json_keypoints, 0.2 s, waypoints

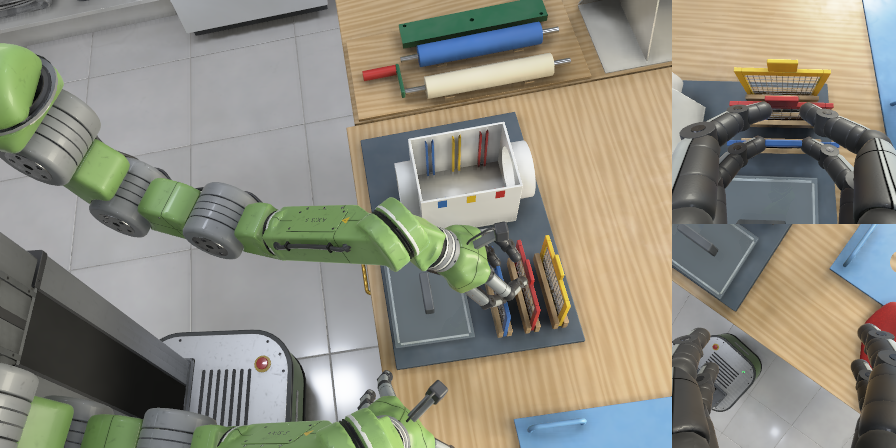R 587 -183 158, 20 28 -94, 68 -73 -7, 126, tips 18 -74 147, 18 74 147, -18 74 147, -18 -74 147. L 735 45 137, 64 8 -77, 12 -99 0, 23, tips 18 21 145, 18 -19 145, -18 -24 146, -18 24 146. Base. Camera 622 -341 1064, -14 46 -88, 99 1 -16
{"right": {"points": [563.5, -216.3, 270.8, 537.3, -129.8, 163.2, 637.4, -235.7, 152.9], "thumb": [18.4, -73.8, 146.7], "index": [18.4, 73.7, 146.7], "middle": [-18.4, 73.7, 146.7], "ring": [-18.4, -73.6, 146.7]}, "left": {"points": [658.8, 35.1, 229.1, 737.8, 23.0, 137.0, 732.6, 66.2, 137.1], "thumb": [18.4, 20.7, 145.4], "index": [18.4, -18.8, 145.0], "middle": [-18.4, -24.4, 146.3], "ring": [-18.4, 24.4, 146.2]}, "base": [0.0, 0.0, 0.000]}

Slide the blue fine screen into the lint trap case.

{"right": {"points": [563.3, -216.4, 270.9, 537.1, -129.9, 163.4, 637.2, -235.8, 153.0]}, "left": {"points": [658.7, 34.8, 229.8, 737.9, 20.3, 137.7, 732.1, 68.3, 137.8], "thumb": [18.4, 23.1, 146.7], "index": [18.4, -22.8, 146.5], "middle": [-18.4, -23.1, 146.9], "ring": [-18.4, 23.1, 146.9]}, "base": [-0.1, -0.1, 0.000]}
